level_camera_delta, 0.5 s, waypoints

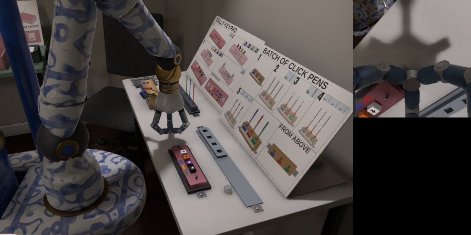R -28 547 822, 0 100 1, 83 -1 56, 15, tips 0 -16 132, 13 8 132, -13 8 132. Camera 596, -1 52 86, 100 2 0

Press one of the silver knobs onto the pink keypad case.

R531506440499512501485t500505498i494495496m505496496
